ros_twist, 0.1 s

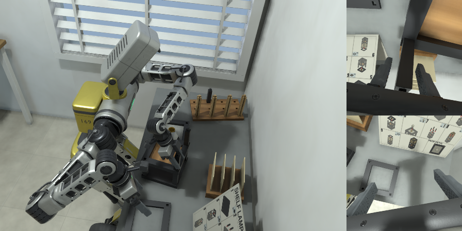R 249 -420 333, 50 0 -87, 43 -87 25, 110. L 345 -144 198, 50 -9 -86, 18 98 0, 46. Base. Camera 381 -923 1245, -7 71 -70, 99 14 5

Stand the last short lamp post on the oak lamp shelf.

right_twist: {linear: {x: 0.000, y: 0.000, z: 0.000}, angular: {x: 0.00, y: 0.00, z: 0.00}}
right_gripper: {position: 0.110}
left_twist: {linear: {x: 0.000, y: 0.000, z: 0.129}, angular: {x: 0.00, y: 0.00, z: 0.00}}
left_gripper: {position: 0.046}
cmd_vel: {linear: {x: 0.000, y: 0.000}, angular: {z: 0.00}}
